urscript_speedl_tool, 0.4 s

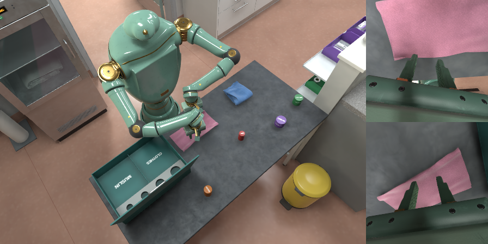R -34 1326 688, -4 100 3, -93 -3 -36, 39. L -39 1326 825, 3 100 -5, -94 2 -35, 40. Base. Camera 1398, -6 86 50, 100 8 0

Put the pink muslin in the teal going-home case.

speedl(in_tool([-0.030, -0.079, 0.040, -0.01, -0.03, -0.61]), a=5) # right
rq_move(164) # right
speedl(in_tool([0.019, 0.075, 0.040, 0.01, 0.04, -0.60]), a=5) # left
rq_move(162) # left
set_base([0.000, 0.000, 0.000])
